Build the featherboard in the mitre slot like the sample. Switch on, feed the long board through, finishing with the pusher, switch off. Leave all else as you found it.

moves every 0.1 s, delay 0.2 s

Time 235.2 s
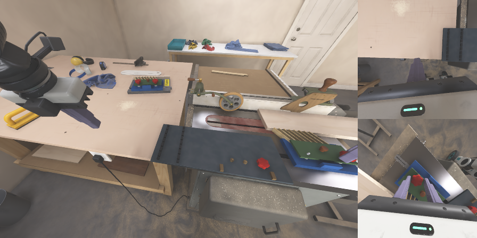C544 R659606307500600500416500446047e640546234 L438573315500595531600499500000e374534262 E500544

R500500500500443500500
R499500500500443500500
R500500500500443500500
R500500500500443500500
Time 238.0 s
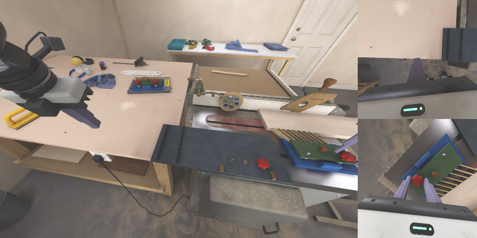C544 R659607307499600500452500588046e640546234 L438573315500595531600499500000e374534262 E500544

R500499500500557500490
R500499500499557500490
R500499500499557500500
R500499499500557500500
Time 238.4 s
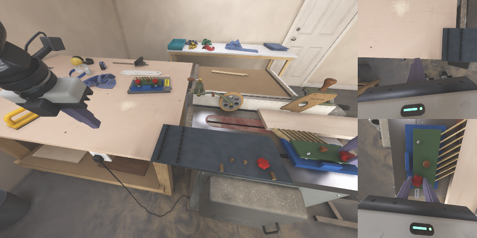C544 R659607307499600501537500593038e640546234 L438573315500595531600499500000e374534262 E500544

R500499499500557500500e501496499
R500499499499557500500
R500499499499557501500
R500499499499557501500
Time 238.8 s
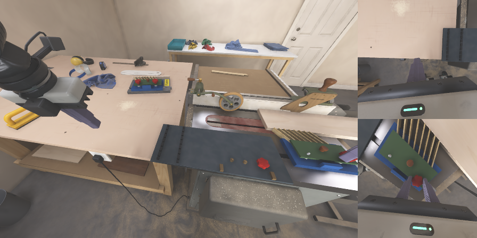C544 R659607307500600501595500532038e640545234 L438573315500595531600499500000e374534262 E500544

R499499499499557501500
R499499499499557501500
R499499499500557501500
R499499499500557501500
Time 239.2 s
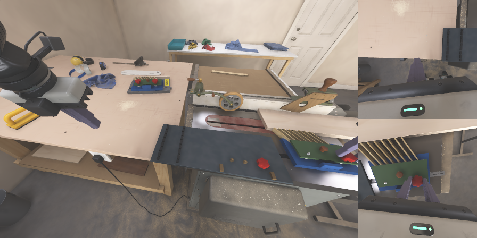C544 R659607307500600500586500449038e640546234 L438573315500595531600499500000e374534262 E500544

R499499499500557501500
R499499500500557501500
R498499500500553501500
R498499500500534501500
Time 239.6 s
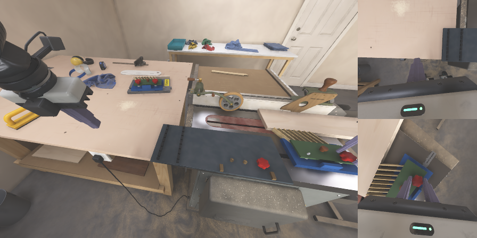C544 R659607307500600500519500402038e640546234 L438573315500595531600499500000e374534262 E500544

R498499500500514501500
hold
hold
R498499500500504501514
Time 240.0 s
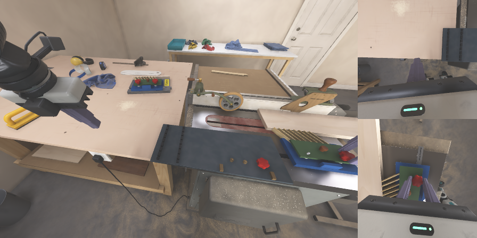C544 R659607307500600500481500402038e640546234 L438573315500595531600500500000e374534262 E500544

hold
hold
hold
R500498500
R500487500500501500500
